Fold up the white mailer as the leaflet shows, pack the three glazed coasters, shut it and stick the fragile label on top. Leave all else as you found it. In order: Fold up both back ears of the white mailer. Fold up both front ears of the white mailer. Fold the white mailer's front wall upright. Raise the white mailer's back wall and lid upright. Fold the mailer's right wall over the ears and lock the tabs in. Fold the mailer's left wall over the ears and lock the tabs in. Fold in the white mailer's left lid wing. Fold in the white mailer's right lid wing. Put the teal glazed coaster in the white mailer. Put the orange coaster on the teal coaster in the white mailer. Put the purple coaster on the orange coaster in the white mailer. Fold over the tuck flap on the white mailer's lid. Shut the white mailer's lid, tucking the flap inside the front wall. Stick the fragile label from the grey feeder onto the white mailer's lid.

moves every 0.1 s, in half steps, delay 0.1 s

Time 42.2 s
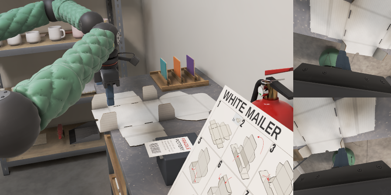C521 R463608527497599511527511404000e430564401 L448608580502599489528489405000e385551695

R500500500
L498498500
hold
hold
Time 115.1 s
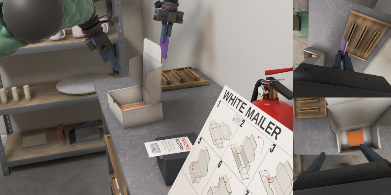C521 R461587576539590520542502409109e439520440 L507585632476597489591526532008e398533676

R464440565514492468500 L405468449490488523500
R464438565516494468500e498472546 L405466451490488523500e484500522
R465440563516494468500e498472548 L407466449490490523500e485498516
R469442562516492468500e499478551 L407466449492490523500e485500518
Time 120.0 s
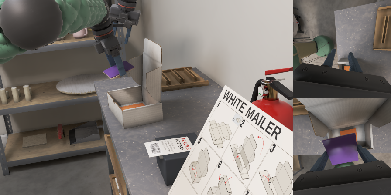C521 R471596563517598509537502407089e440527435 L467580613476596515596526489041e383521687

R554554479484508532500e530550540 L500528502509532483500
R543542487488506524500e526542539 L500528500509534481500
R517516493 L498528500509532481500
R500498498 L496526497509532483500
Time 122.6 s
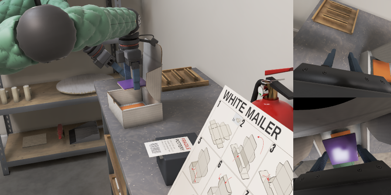C521 R480605560500600500533500406089e443533440 L469610612563574521532500405041e370536704

L498496500
hold
hold
R497534495
R497572495e515542509
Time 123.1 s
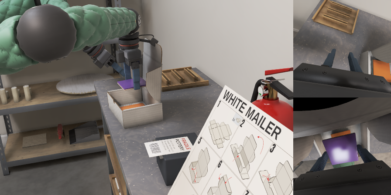C521 R480606561500600500533500406089e444535440 L469610612563574521532500405041e370536704

R497588495e516548513
R498584498e516550513
R498558498e512538512
R498530498
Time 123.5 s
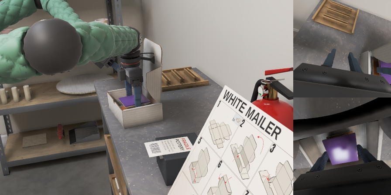C521 R480623560500600500533500406089e446541441 L469610612563574521532500405041e370536704

R496510497
R498504498
hold
R498500498
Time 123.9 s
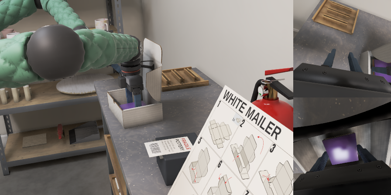C521 R479628560500600500533500406089e446543441 L469610612563574521532500405041e370536704

hold
hold
R498500498500500500514
hold
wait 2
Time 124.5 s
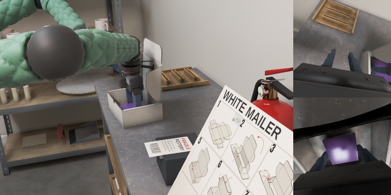C521 R479628560500600500533500406101e446543441 L469610612563574521532500405041e370536704

hold
hold
R498476498
R498432498
R498404498502494500500e492466499
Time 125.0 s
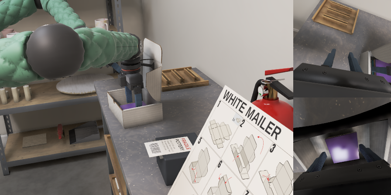C521 R480622560500600500533500406103e446541440 L469610612563574521532500405041e370536704

R496400499502484498500e490464498
R496412499503474496500e492476497
R496430497505468497500e495488495
R496442497505464497500
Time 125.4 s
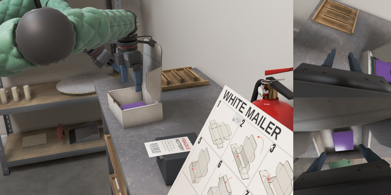C521 R479603560502600502549501413103e443533438 L469610612563574521532499405041e370536704

R494446497505464495500
R494442497505464495500
R494444497503464494500
R494444499503464494500e498492500 L504498478
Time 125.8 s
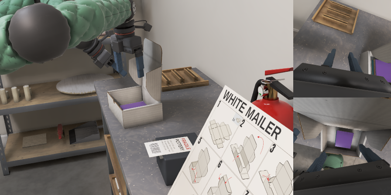C521 R478591560504600506571501430103e441531435 L469610612563574521532500405041e370536704

R494446499505466497500e496492497 L515500446
R494444497505464497500 L526500419
R497446495505464495500 L527500411
R496444497505464495500 L523504415
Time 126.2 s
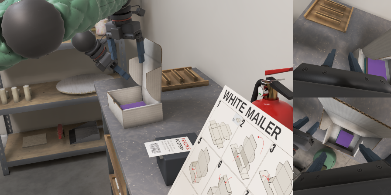C521 R478582560505599510586501448103e440529433 L473611600563575521532500405041e379535697

R496446499503464494500 L516514420e571504431
R500454502503466494500 L502534440502498498500e558514447
R506460501503466492500 L482558462e545536465
R514468498503466492500 L482562487500500500500e524544490
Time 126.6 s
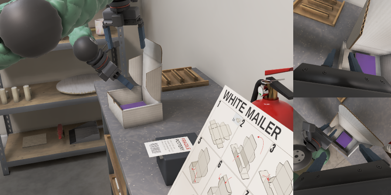C521 R478570560506599515597497476103e439528431 L475618585563574523534501406041e394537683

R520474499503464492500 L500546500e515536496
R524484500504466490500 L515526507e511524496
R531488497504466489500 L515520507
R535492496504466489500 L511514506
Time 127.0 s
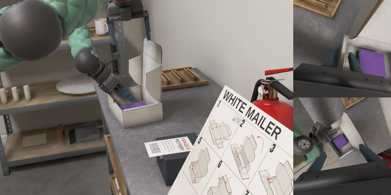C521 R484567559509598520600491502103e439530430 L477627585563574522533500406041e396542682

R537496496504466489500e509520506 L510508504500500498500
R539498497504466487500 L508504503501500494500
R541498497502468486500 L506506503501500494500
R533500500502474490500 L504508503501500496500
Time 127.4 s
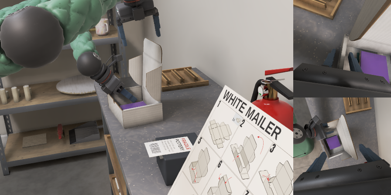C521 R493566558512596525595482527103e440533429 L478628586565573523533500406041e397543682

hold
R502500500500498498500
hold
hold
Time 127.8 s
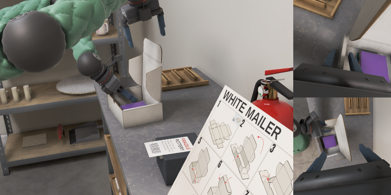C521 R495567558512596526592479532103e440535429 L478628585564573522533500406041e397543682

R498496502
hold
R497496504
hold
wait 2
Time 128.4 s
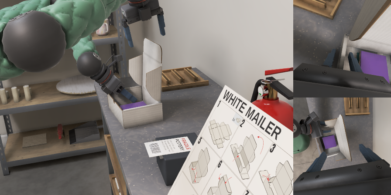C521 R495567559512596526592479532103e440534430 L478628585564573522533500406041e397543682

R507526505502498500460 L503508505503500496460
R517554509502498500460e514532515
R517560507500500500460 L504508503
R509542506500500500460
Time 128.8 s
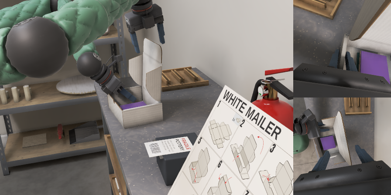C521 R498576560512596526592480533062e442539431 L478628586564573523533500406009e397543682

R502522502500500500460
R500504502500500498460
R502496502501500494500
R506496503504500490500
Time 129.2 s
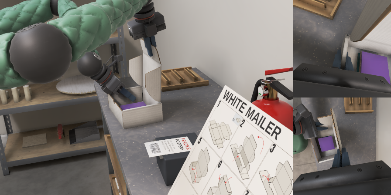C521 R499579561513595527592478532002e442541430 L478628586564573523533500406009e397543682

R511500504508500479500
R517502507512500468500
R519506507512498464500e494512477
R519508507513498462500
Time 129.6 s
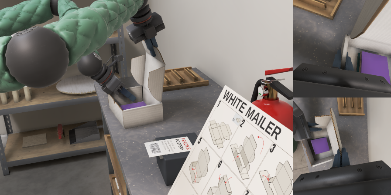C521 R502580562531589533586459530002e441542426 L478628586564573523533500406009e397543682

R519512507513500462500 L502508502501500494500
R519516507513500462500
R519518505512500464500
R517522505512500464500
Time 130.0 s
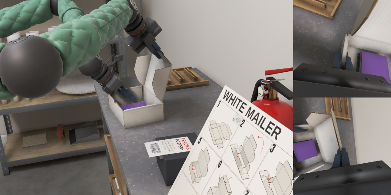C521 R507582563554573542570433525002e439546420 L478628586564573522533500406009e397543682

R517524505510500465500
R517528505510500465500
R515530507510500467500e505552495
R513532506512500468500
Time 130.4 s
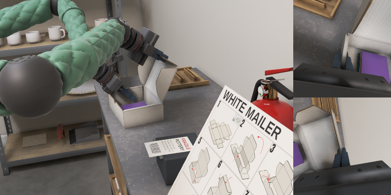C521 R511586565572550547549414517002e439556417 L479628586564573522533500406009e396543682

R513534506510498467500
R513536506510498467500
R511536506512498468500
R508532503509498471500
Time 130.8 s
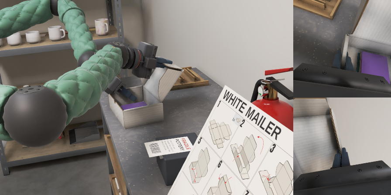C521 R514592566582525551524403508002e439572416 L479628586564573522533500406009e396543682

R492506499500498498500
R477476494492498525500
R465460490485498538500e498400500
R463462490485498538500e496404501
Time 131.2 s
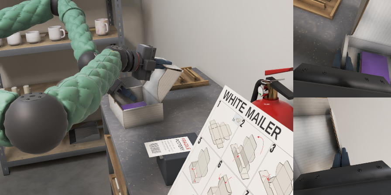C521 R511589565579535550534407512002e439565415 L479628586564573522533500405009e396543682

R462466487485500538500
R462472487488500536500
R460476487488500536500
R462478487488500534500
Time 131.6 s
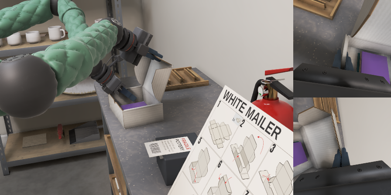C521 R503582562565560545559421520002e437549414 L479628586565573522533500405009e396543682

R475486492492498521500
hold
R498496500
hold
R498496500498500500540 L498506502501500496537
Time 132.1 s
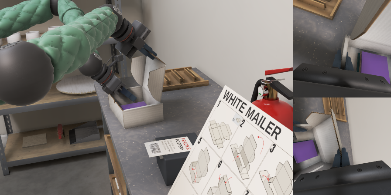C521 R500581561559568543566428523002e436545415 L479628586565573522533500405009e396543682

R494492499498500500540 L494504501500498498500
R489486496498500502539 L490502500500498500500
R477474492492500513500 L486496498500498500500
R466462488484502524500 L487490496500500500500
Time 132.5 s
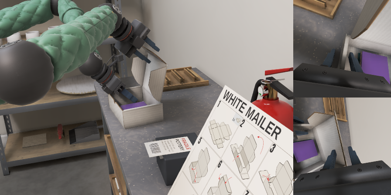C521 R499580560559569543566429523045e436545414 L478628586563574522533500406046e396543682

R461456489481504529500e503452529 L494478499
R461456491478504531500e506452538 L500460502
R474460508478504531500e516462558 L502436502
R488464522478504531500e524466575 L498416500
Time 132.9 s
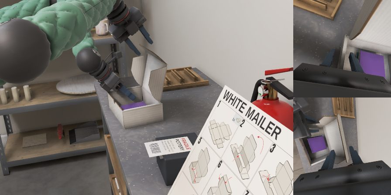C521 R491571558542586530581449531045e436532421 L477622585563574522533500406046e394539683

R500468533478504531500 L483410495
R508474534481504529500 L465418494
R517488529481504529500 L444430505
R529500521481504529500 L430442518e461472528
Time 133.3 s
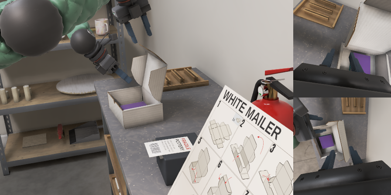C521 R492565564522596515590474534045e441526439 L472604585563574522533500406046e388529685

R538506517478504531500 L426448528
R538508513481504527500 L430452530
R523506508489502516500 L456472519
L481488505
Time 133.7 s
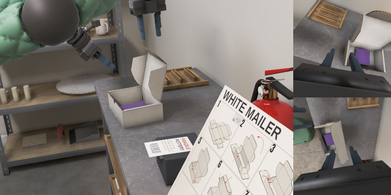C521 R500567568500600501594499533045e445527454 L457594590564574522533499406046e378524693

hold
hold
hold
hold
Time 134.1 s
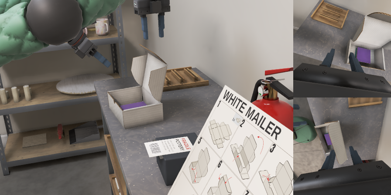C521 R501567568499600500594500533045e445527455 L457593590563574522533500406046e378524693

R498500498
R499500496
hold
hold
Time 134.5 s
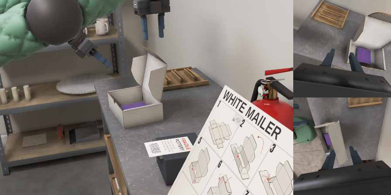C521 R501567568500600500594500534045e445527454 L457593591563574522533500406046e378524693

hold
R504518499e506512513 L468476511
R509538497 L441458522
R504548499 L454466518
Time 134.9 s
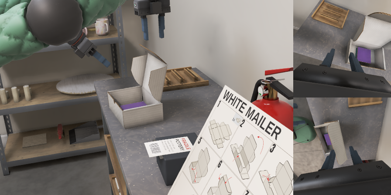C521 R501569568500600500594500533045e445527455 L454592592563574522533500406046e376524694

R499546496 L483488505
R491538492
R482528489500500500500
R471520489e501510492
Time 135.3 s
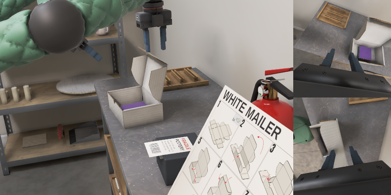C521 R501580567500600500594500533045e446533452 L449588594563574522533500406046e371522697

R468518488
R462518485
R460522485500500498500
R460520485501500494500
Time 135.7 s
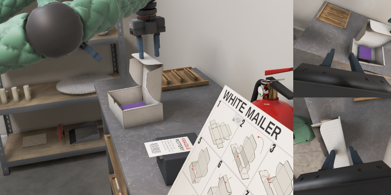C521 R494584564500600500594500533045e445534446 L449588594563574522533500406046e371522697

R462518485504500490500
R466518486506500487500e495508473
R470520487504500487500
R469522489505500485500
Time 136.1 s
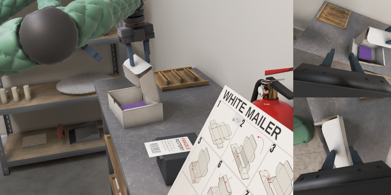C521 R486589562508600503594491533045e443534439 L449588594563574522533500406046e371523697

R471524489507500485500
R471524489507500483500
R473524489505498483500
R473524489505498483500
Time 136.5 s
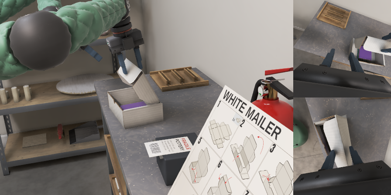C521 R481593560518598507593481532045e442535433 L449588594563574522533500406046e371523697

R475526490507500481500
R479528490507500481500e497514483
R481532493507500483500e498514486
R483534493505500483500
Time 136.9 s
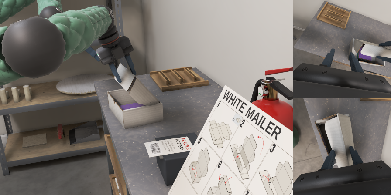C521 R475600558533594512588465532045e440537426 L449588594563574522533500406046e371522697

R485536493505500483500
R489534494507500483500
R492530497507500485500
R494528497502500490500
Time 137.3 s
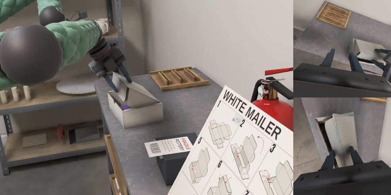C521 R472606557543589516583454530045e439540423 L449588594563574522533500406046e371523697

R494526497498500500500
R494522497493500515500
R492516497489500529500e509502518
R490512496488500534500
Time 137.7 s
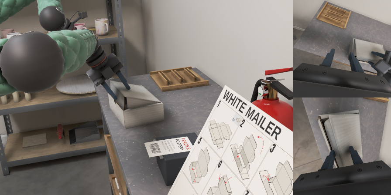C521 R470612556540590514585457531045e440542424 L449588594563574522533500406046e371523697

R489512496488500536500 L496496499
R490512496485500538500
R492510497485500538500
R494508499488502536500
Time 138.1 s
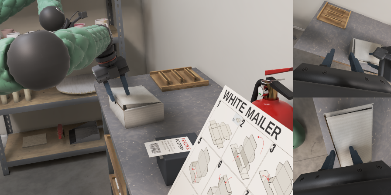C521 R469614555518598506592481533045e442543428 L449588594563574522533500406046e371522698

R498508500488502532500e516514535
R498506500492500521500
hold
R498488498501500496500
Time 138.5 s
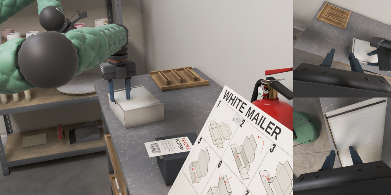C521 R468616555495600498594505533045e444545434 L449588594563574522533500406046e371522697

R500466498504500490500
R510430504504500490500
R517410507e496466511
R511436506
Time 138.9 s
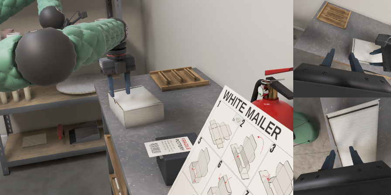C521 R470607556500600500594500533045e443539433 L449588594563574522533500406046e371522698

R504474501
hold
hold
hold
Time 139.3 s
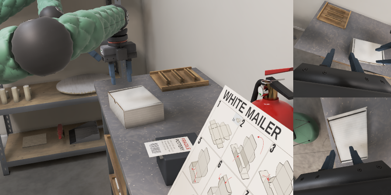C521 R471601556500600500594500533045e443538433 L449588594563574522533500406046e371523697

hold
R498496500
L498496498
hold
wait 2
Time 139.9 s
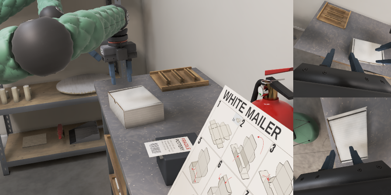C521 R471601556500600500594500533045e443538434 L449588594563574522533500406046e371522697

R502496456503500492500 L496498497502500500460
R507494412509502485500e467514409 L496498497502500500460
R511492390511504484500e454514391 L497496493500500500460
R508492392509504483500e451518396 L499496496498498500500
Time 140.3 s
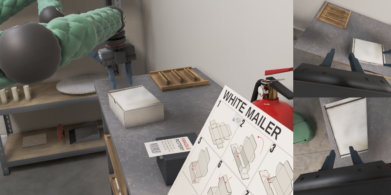C521 R472601544507600504594492532045e439539423 L449588594563574523533501406035e372522697

R510494394507504481500e447524397 L508504501491488507475
R510494398507504481500e442528401 L516510501484476511500
R510494396509502483500e436528404 L523512498479472515500
R510492398509502483500e432526411 L521512496479472515500
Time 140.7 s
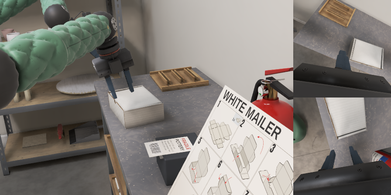C521 R475600519522597511593476528045e422544394 L452590593554581523547494412000e375524696

R510490396509504481500 L519510497479472517500
R508492398507504483500 L517508497479472515500e522518490
R508492396507504483500 L518510499477472514500e520518491
R508490396509504481500 L519510497477472514500
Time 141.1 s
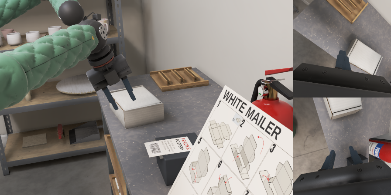C521 R478599495535592516589462524045e403551373 L456593592539590519566487426000e378527694

R509490400509504481500 L519510497479472515500
R510490396507502483500 L521510497479472515500
R509492398507502483500 L519510497479472515500
R508492398509504481500 L519508497479472515500
